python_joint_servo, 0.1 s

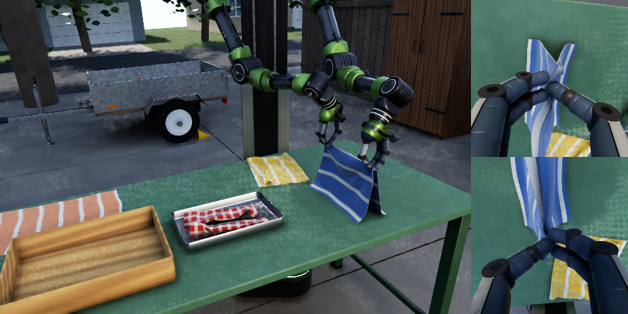R joints -45 26 67 37 -80 107, 436 228 189, 1 -2 -100, 43 -90 2, 0, tips 0 -4 143, 12 7 145, -12 8 145. L joints 17 29 62 38 -85 98, 646 326 189, -1 2 -100, 44 -90 -3, 0, tips 0 6 142, 12 -9 144, -12 -7 144. Torso joints 812. Base. Camera 1707 -30 673, -92 -7 -39, -6 100 -5
right.servo_j([-0.794, 0.456, 1.170, 0.641, -1.397, 1.876])
right.gripper.move(0.000)
right.move_thumb(0.000, -0.004, 0.143)
right.move_index(0.012, 0.007, 0.145)
right.move_middle(-0.012, 0.008, 0.145)
left.servo_j([0.293, 0.507, 1.091, 0.662, -1.490, 1.713])
left.gripper.move(0.000)
left.move_thumb(0.000, 0.006, 0.142)
left.move_index(0.012, -0.009, 0.144)
left.move_middle(-0.012, -0.007, 0.144)
torso.move(0.812)
base.move(0.000, 0.000, 0.000)

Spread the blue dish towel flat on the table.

right.servo_j([-0.793, 0.456, 1.170, 0.641, -1.398, 1.876])
right.move_thumb(0.000, 0.005, 0.139)
right.move_index(0.012, -0.001, 0.142)
right.move_middle(-0.012, 0.000, 0.142)
left.servo_j([0.292, 0.508, 1.088, 0.662, -1.488, 1.713])
left.move_thumb(0.000, 0.000, 0.139)
left.move_index(0.012, -0.003, 0.142)
left.move_middle(-0.012, -0.002, 0.142)
torso.move(0.835)
